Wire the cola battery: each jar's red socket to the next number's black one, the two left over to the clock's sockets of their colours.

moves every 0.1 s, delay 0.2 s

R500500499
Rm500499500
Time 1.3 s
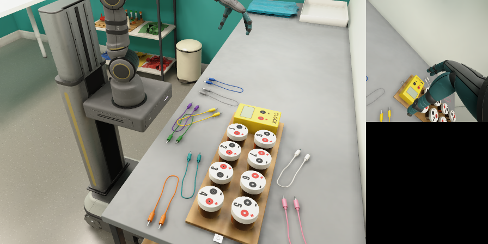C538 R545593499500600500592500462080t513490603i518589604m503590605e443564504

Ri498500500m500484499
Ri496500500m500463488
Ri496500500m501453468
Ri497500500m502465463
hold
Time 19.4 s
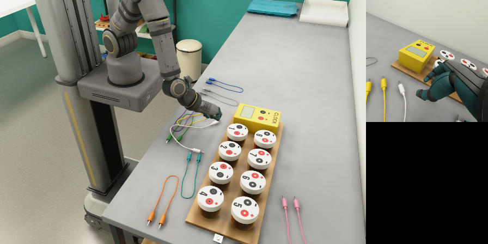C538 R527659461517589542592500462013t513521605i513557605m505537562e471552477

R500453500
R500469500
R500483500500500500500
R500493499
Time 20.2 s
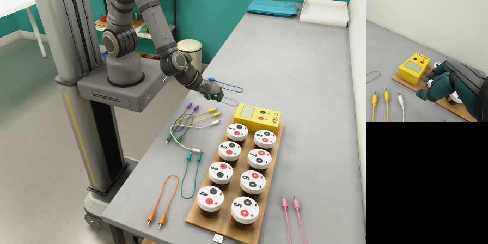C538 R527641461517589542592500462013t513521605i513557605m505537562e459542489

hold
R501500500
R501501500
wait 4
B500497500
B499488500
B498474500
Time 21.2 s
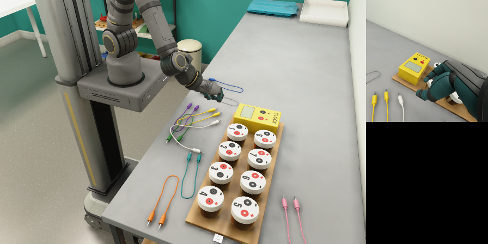C538 R527641461517589542592500462013t513521605i513557605m505537562e459543489

B498460500
B497448500
B497440500
B496434500
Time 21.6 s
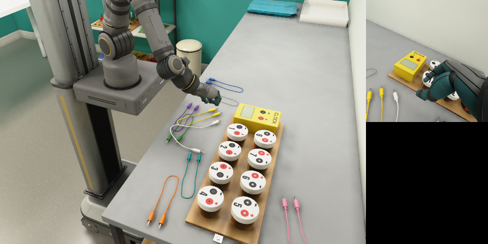C538 R523641453517589542592500462013t513521605i513557605m505537562e455543481

B496432501
B496434501
B496439500
B497446500
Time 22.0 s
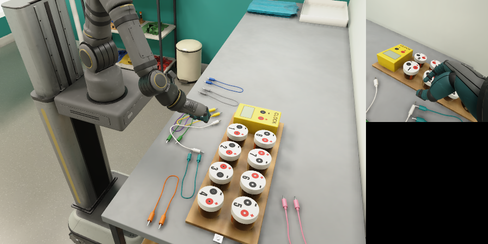C538 R512641430517589542592500462013t513521605i513557605m505537562e444543458

B497456500
B498469500
B499483500
B504494500
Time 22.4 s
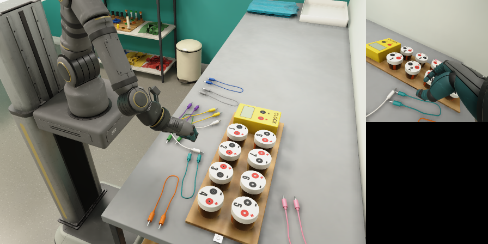C538 R502641410517589542593500462013t513521605i513557605m505537562e435543438

B511500500
R502500500 B516501500
B513501500
hold
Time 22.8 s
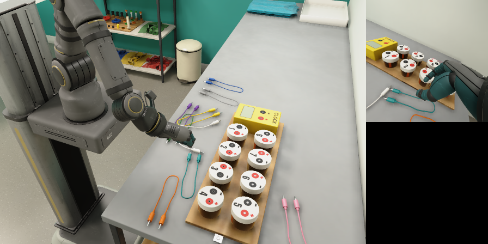C538 R502641406517589542593500462013t513521605i513557605m505537562e434543433

hold
hold
hold
hold
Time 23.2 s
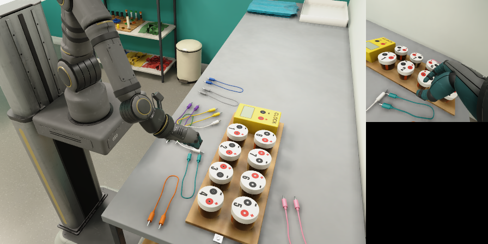C538 R506641405517589542593500462013t513521605i513557605m505537562e438543432

R506498498499499501500
R512496496497499501500
R525492493493497503500
R537489490489496504500
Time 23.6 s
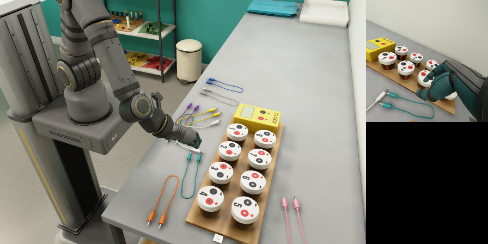C538 R505641405517589542593500462013t513521605i513557605m505537562e438543432

R550485487485495505500
R560482485482494505500
R567481483480493505500
R569484482479493505500
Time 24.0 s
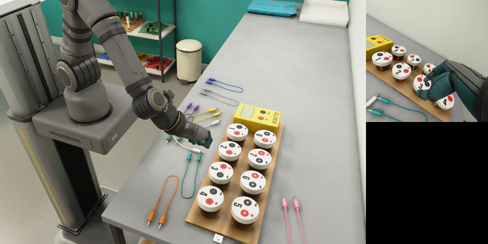C538 R514638402512593534594501466013t513521605i513557605m505537562e441543432

R569492482478492505500
R567503483478492505500
R565516483478492504500
R563527484477493504500
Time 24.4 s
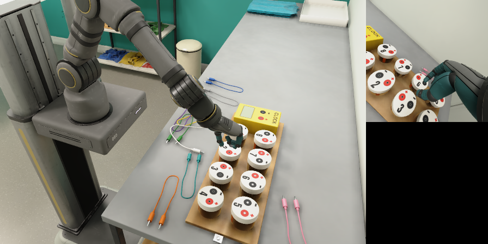C538 R534634395504599515596500473013t513521605i513557605m505537562e451548432

R560535485478493503500
R557540486479493503500
R552543487482493502500
R545545488485494502500
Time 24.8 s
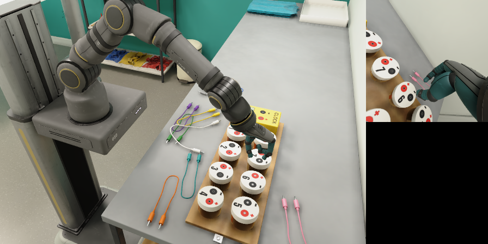C538 R553640389498600492598501481013t513521605i513557605m505537562e467560433

R536546490489496501500
R528546492492497500500
R521541493
R515535494
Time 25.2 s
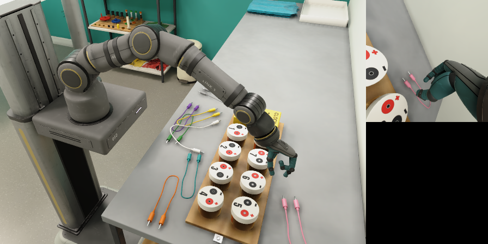C538 R568652385496597475599501487013t513521605i513557605m505537562e480578433

R509523496
hold
hold
hold
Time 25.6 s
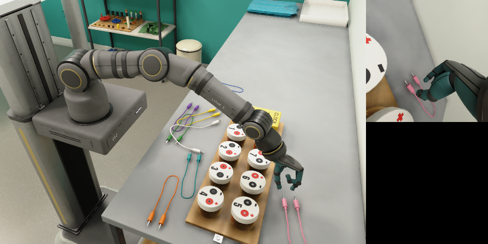C538 R574664383496596471599500488013t513521605i513557605m505537562e483592431

R500500499
hold
hold
hold
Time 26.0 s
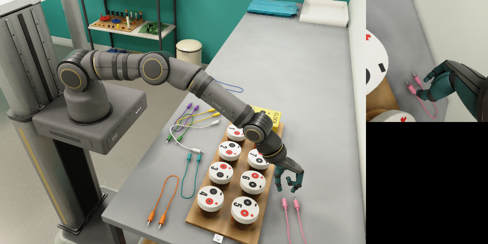C538 R574665383497596471599500488013t513521605i513557605m505537562e484593430

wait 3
R499499499
hold
hold
R499499500
hold
hold
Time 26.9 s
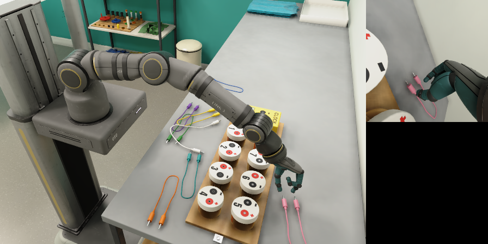C538 R574665383497596471599500488013t513521605i513557605m505537562e484593430

hold
R500505498
R501510495
R501519492
R502525490
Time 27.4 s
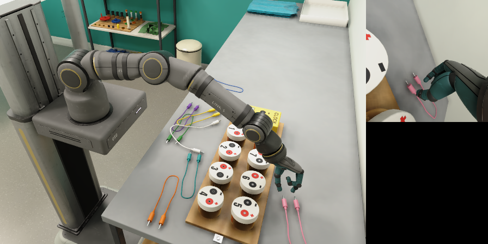C538 R574665383497596471599500488013t513521605i513557605m505537562e484593430

R502527491
R501526494
R501521496
R500517499
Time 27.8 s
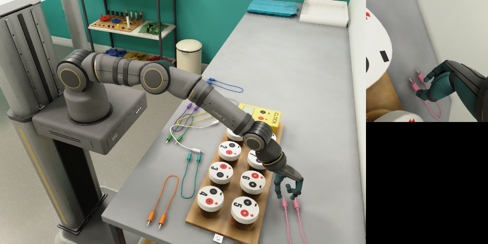C538 R575672380496596471599500488013t513521605i513557605m505537562e484601428

hold
hold
R499505499
hold
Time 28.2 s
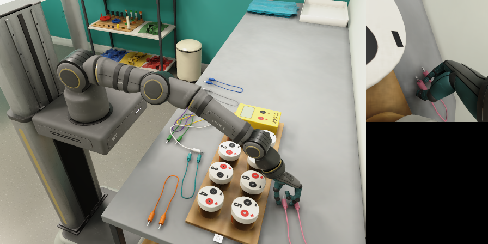C538 R575677380497596471599500488013t512521605i513557605m505537562e483607426

hold
Rt501501500
Rt501504500i500497500
R499504499t501506500i501495500
R499503499
Rt501506500i501494500
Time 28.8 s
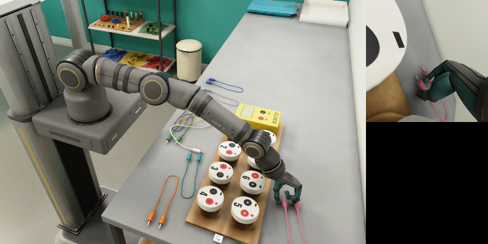C538 R575677380497596471599500488013t512521605i512557605m505537562e483607426

Rt501506500i501493500
R498504499500500501500t501505500i501493500
R498503499t500506499i501491499
R498502499t500506500i501490499
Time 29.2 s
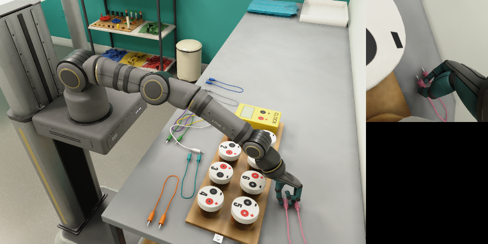C538 R575677380497596471599499488004t513528605i513554606m505537562e483607426

R498499499t500504499i501492498
R497490499t501508497i502488496m500499499
R497482499t502513495i503484494m500500497
R498481500i502490496
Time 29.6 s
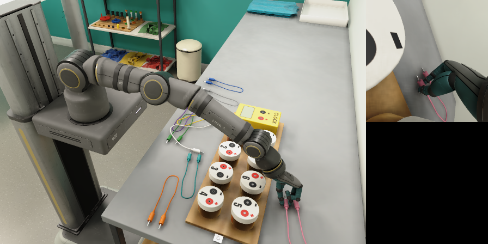C538 R575676380497596471599500488002t512529605i513550607m505537562e483607426

Rt502510497i501495497m500500497
Rt501509497i500497498m500500497
R500497500t501510497
Rm500500497
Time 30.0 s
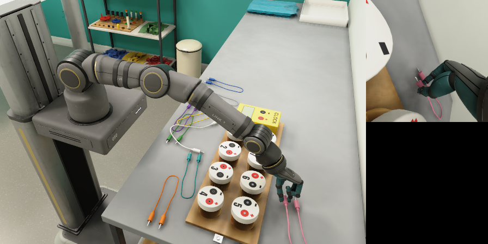C538 R575672379496596471599500488002t513528605i513548607m505537558e483602427

Rt501508498
hold
hold
hold
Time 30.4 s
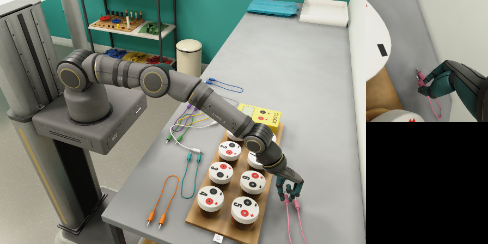C538 R575671379496596471599500488001t513529605i513550606m506537555e484601427

R498482500
R497463501
R495442502
R493432503e494450514
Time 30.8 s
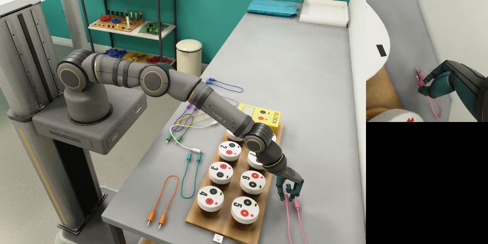C538 R574670379496596471599500488001t513529605i513550606m506537555e484601427

R492426503
R492423503
R492422502
R492422502
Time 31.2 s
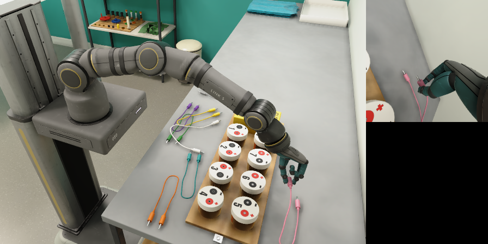C538 R573650380497596471599500489001t513529605i513550606m506537555e482586431

R492422502
R491423503
R489424504500501500500
R486425505
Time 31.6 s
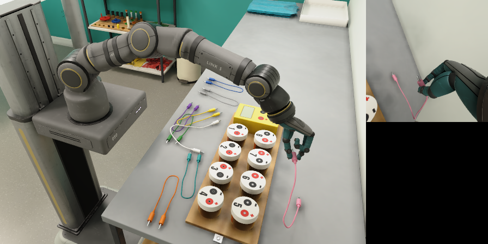C538 R571626381497596471599500489001t513529605i513550606m506537555e478575433

R480428507
R474431510500502500500
R466434513
R460437516500503500500
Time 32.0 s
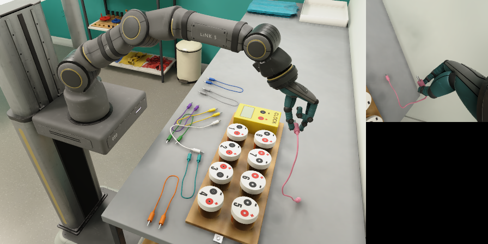C538 R566604383497596471599500488001t513529605i513550606m506537555e474567434

R456439517500503501500
R453441518500503501500t501509497i501492497
R452446518500503501500t502510497i502490497
R450453519500503500500t502511496i502489496m500501499
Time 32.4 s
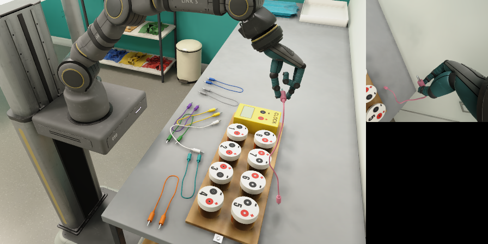C538 R555585388496596471599500485001t513529605i513550606m506537555e465556439

R447465521500503500500t502512496i502488496m500501498
R444477523500503500500t501513495i502487495
R440491524501503501500t501514495i502487495
R438501525501503501500
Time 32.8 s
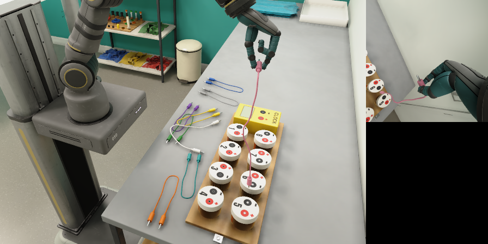C538 R540571395495595471598499482001t513530605i513550606m506538554e451546445

R437508525501503501500t501513496
R437511526500503501500e420499473
R437512527500503501500
R440513526
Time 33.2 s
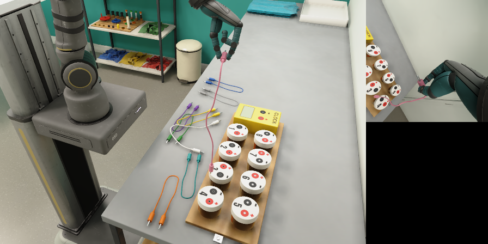C538 R521570403494596472598500479001t513530605i513550606m506538553e428539444

R447518524500503500500
R457525521
R471536517500503501500
R484546513
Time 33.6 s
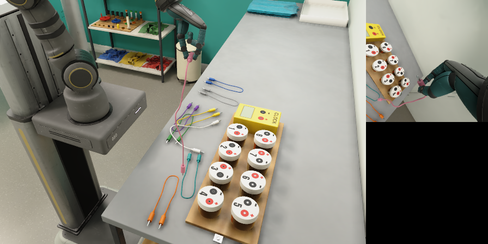C538 R503575411494596472597499476001t513530605i513550606m506538553e406541437

R495555510500502501500
R501560509t501510497i501491498m500500499
R506562510500502500500t501507498i501494499m500499500e511495507
R509563513500502500500t501509497i501492498e519493508
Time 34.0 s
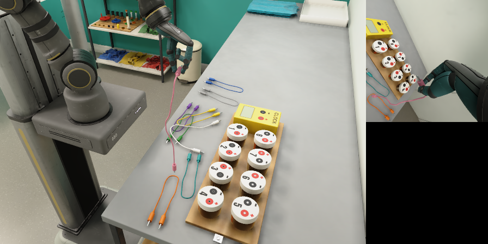C538 R498588416492596471597500474001t513530605i513550606m506538553e397544437

R513563518501503500500t501507498i501492498m500500501
R516563522t501508497i502491497m500500501
R519562526501503500500t501509497i502490497
R521562528t501511496i502489496
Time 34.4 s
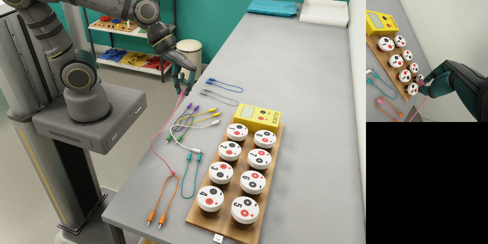C538 R501607420492595472596500471001t513530605i513551606m506537553e402542440

R521562529500503500500t501512496i501488496m500500499
R521563530t501513495i501487495
R521563530501503500500t501514495i502486495
R522562531501503499500
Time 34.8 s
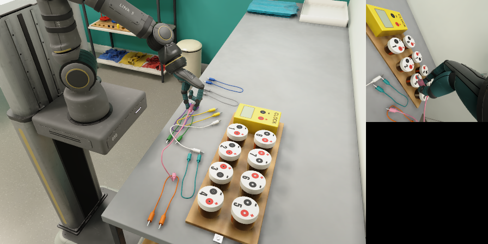C538 R507626428490595472595500469001t513530604i513550606m506537554e417539445

R522562531501503499500t501513495
R522561531501503499500
R521561530501503499500
R520560528501503500500e558533529
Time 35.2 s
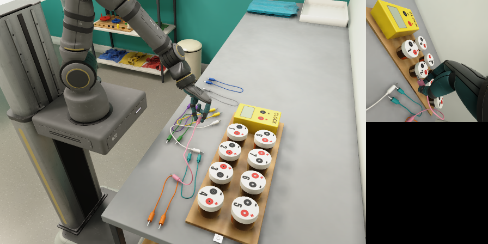C538 R514645437489595472594500466001t513530604i513550606m506537553e438541450

R517556525
R514550520500502500500
R510542513500501499500
R506534508
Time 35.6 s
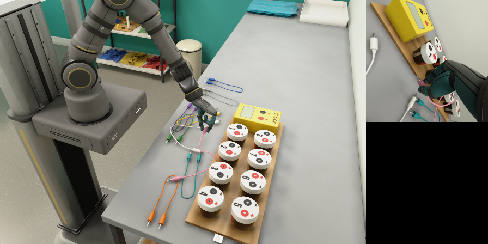C538 R520663446488596473593501463001t513530604i513550606m506537553e457550458

R503526503t501511497i502488496
R502519501t500507498i501492498
R501512499i501493498m500500501
hold
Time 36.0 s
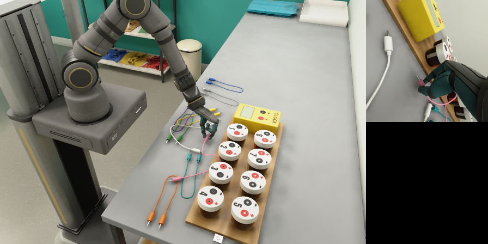C538 R522674449489596473593500462001t513530604i513550606m506537553e466558463

R500502499m500500502
Rt501507498
hold
hold
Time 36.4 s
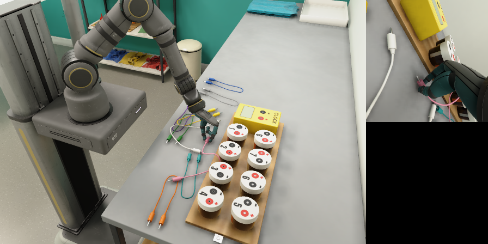C538 R522677449489596473593500462001t513530604i513550606m506537554e468561464

hold
Rt501505499i501495499
Rt500501500i500499500
Rt500499500i500501500
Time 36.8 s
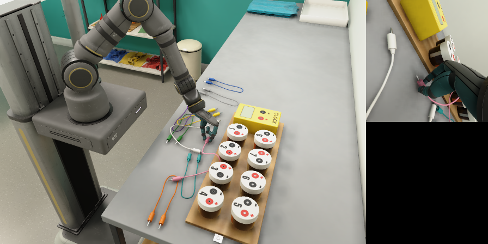C538 R522677449489596473593500462001t513530604i513550606m506537555e468561464

Rt500499500i500501500
Rt500498500i500502500
Rt500497500i499503500
Rt500493500i499508499m500500502
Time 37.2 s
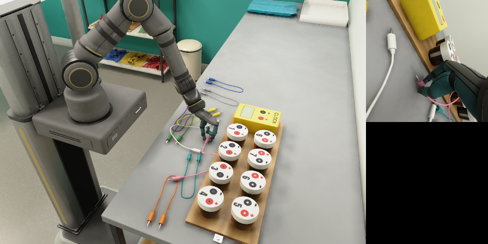C538 R522676449489596473593500462004t513528605i513552606m506537555e468561464

Rt500495500m500498503
Ri500503499m500499504
Rm500499503
R500498499
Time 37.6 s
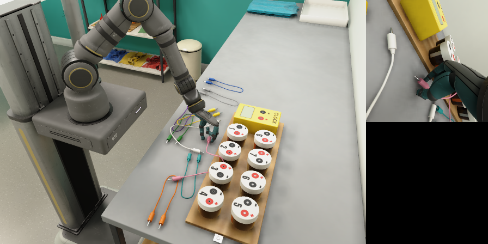C538 R522677449489596473593500462012t513522605i512559606m506536557e468561464

R500495499i500499500m500500502
R500489500
R501481502m500500502
R502473505
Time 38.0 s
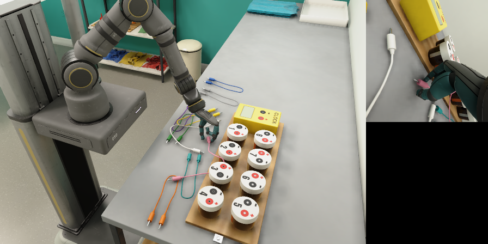C538 R522676449489596473593500462012t513522605i512558605m506536560e467560464

R503469508m499501501
R504471510
R503480508m500501501
hold
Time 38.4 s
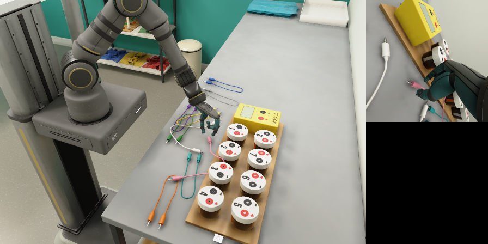C538 R523668450489596473593500462012t513522605i512558605m505536562e464556462

hold
hold
hold
hold
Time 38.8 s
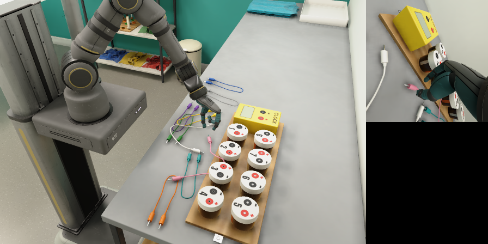C538 R524665452489596473593500462012t513522605i512558605m506537562e461554461

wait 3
R500494498502496500500
R501487496504491499500
R501474492507481498500
R501464490510474498500
R500457488513468498500
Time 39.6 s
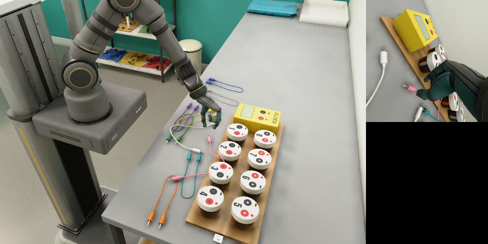C538 R524663452491596474594500467012t513522605i512558605m506537562e460553460

R499456487515466499500
R499461485517467501500
R499469484518468503500
R500479483519471504500
